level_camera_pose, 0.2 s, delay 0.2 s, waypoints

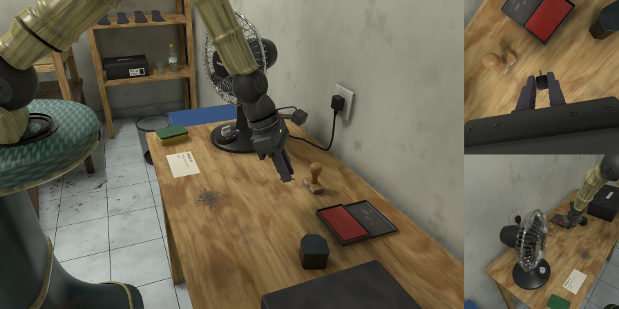R 127 442 646, 40 90 -15, -33 -1 -94, 20. Camera 533, 0 52 86, 100 0 0
R532611412540590485467499406020

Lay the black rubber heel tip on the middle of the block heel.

R536606384543590502506499400015
